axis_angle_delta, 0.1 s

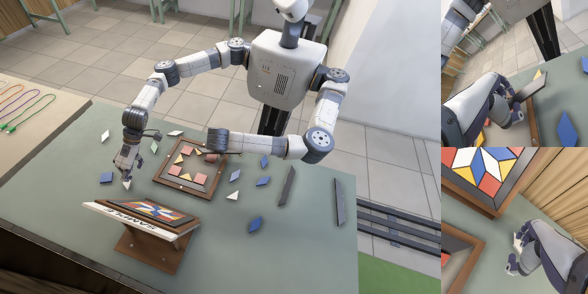R 747 -273 40, 0 0 -100, 99 13 0, 23, tips 16 21 106, 17 73 107, 6 44 75, -10 40 66, -21 39 60. L 480 -45 54, -1 0 -100, 87 49 -1, 10, tips 19 -29 107, 18 -63 109, 6 -45 63, -10 -42 56, -22 -42 51. Base. Camera 972 234 786, -54 -31 -78, -53 85 3

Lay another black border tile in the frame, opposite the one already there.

right position: 2.4 -1.3 -0.8; rotation: -0.04 -0.03 -1.00 14.5; gripper: 2.2; index: 0.0 0.0 0.0; middle: 0.0 0.0 0.0; ring: 0.0 0.0 0.1; little: 0.0 0.1 0.0
left position: 0.5 -6.0 -0.7; rotation: -0.01 -0.04 -1.00 11.0; gripper: 0.0; thumb: 0.0 -0.6 -0.4; index: 0.1 0.7 -0.4; middle: 0.0 0.0 0.0; ring: 0.0 0.0 0.0; little: 0.0 0.0 0.0
base: 0.0 0.0 0.0
